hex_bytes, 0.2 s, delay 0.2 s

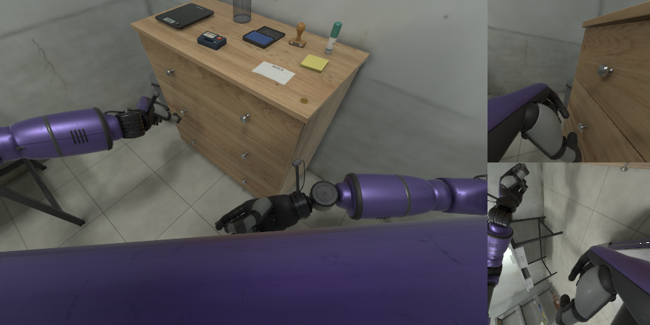R -67 595 148, -79 -30 -53, -50 83 27, 26, tips 29 45 196, 29 119 197, 11 76 130, -17 71 116, -37 68 104. L -368 693 760, 46 71 53, 76 0 -66, 27, tips 29 -45 196, 29 -119 198, 11 -76 130, -17 -71 115, -37 -68 104. Camera 1226, 0 84 55, 100 0 0

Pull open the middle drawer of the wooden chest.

9518FA7997759CD822D79800800800800800800800800800800800800800800800800800800800800800D70800800800800800800800800800800800800800800800
